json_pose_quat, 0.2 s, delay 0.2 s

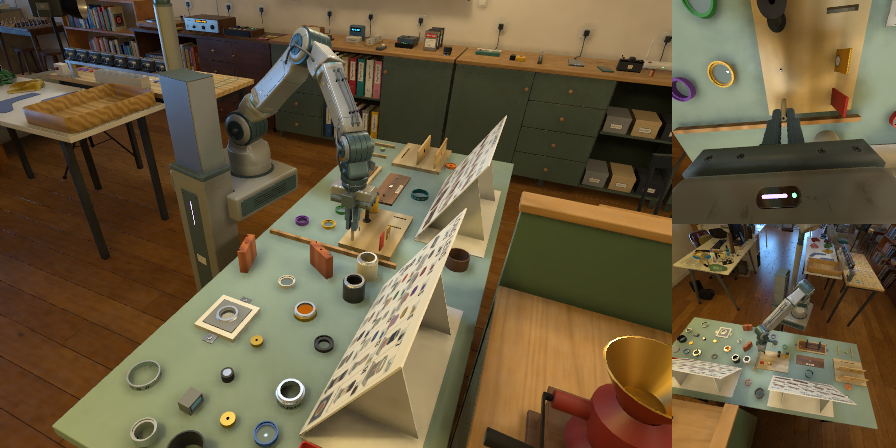R -77 -533 68, 0 0 -100, 20 -98 0, 8. Base. Camera -871 -1046 680, 68 49 -54, 59 -81 2
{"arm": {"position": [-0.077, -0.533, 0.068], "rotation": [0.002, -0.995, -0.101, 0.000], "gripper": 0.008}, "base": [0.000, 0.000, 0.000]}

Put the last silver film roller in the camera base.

{"arm": {"position": [-0.077, -0.533, 0.080], "gripper": 0.000}}
